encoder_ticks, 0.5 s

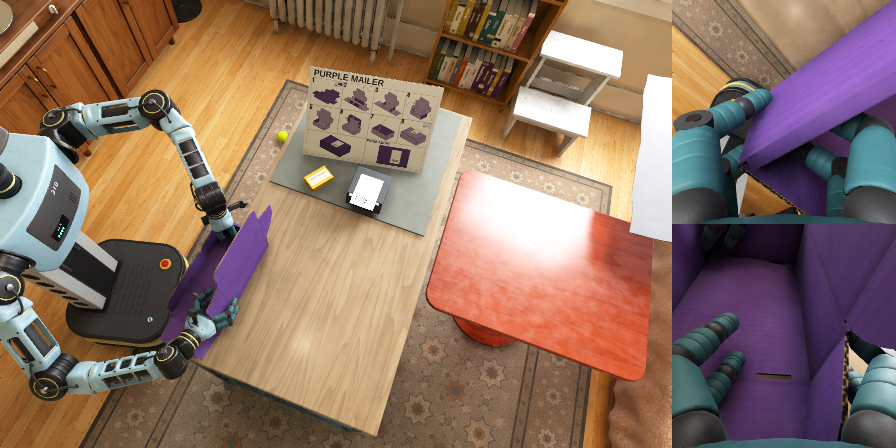R joints 24 41 -20 90 -75 60 -163, 542 -153 822, 36 87 -33, 93 -32 17, 69, tips 18 -42 131, 19 43 131, -19 43 131, -19 -43 131. L joints 98 21 -103 79 -80 83 0, 503 72 814, 0 0 -100, 55 -83 0, 14, tips 18 14 125, 19 -17 129, -19 -12 128, -19 4 125. Torso joints 544. Base. Camera 843 -471 2094, 0 43 -90, 99 10 5
2325,2510,1819,3076,1190,2730,193,69,18,-42,131,19,43,131,-19,43,131,-19,-43,131,3162,2288,879,2952,1140,2987,2051,14,18,14,125,19,-17,129,-19,-12,128,-19,4,125,544,0,0,2048

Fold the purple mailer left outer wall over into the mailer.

2318,2506,1814,3077,1180,2721,181,54,18,-43,131,19,39,132,-19,44,131,-19,-55,130,3161,2284,879,2947,1139,2985,2054,16,18,16,126,19,-19,129,-19,-14,128,-19,6,125,543,0,0,2048
